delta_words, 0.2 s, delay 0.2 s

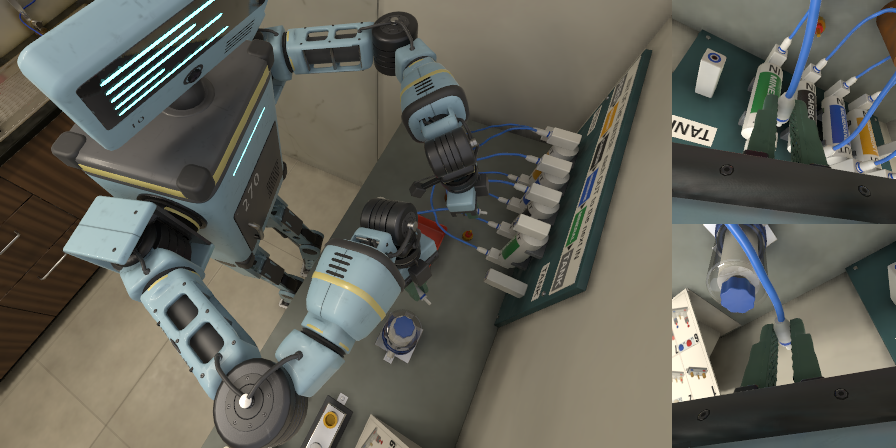R 91 651 160, 29 90 -32, 76 -2 65, 13. L 230 658 340, 41 91 -8, 21 -1 98, 13. Base. Camera 935, -10 89 44, 99 12 0

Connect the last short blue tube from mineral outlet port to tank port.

R left 4 up 3 away 3 tipaway 0 close 13 L left 5 up 3 away 3 tipaway 0 close 13 B513496500
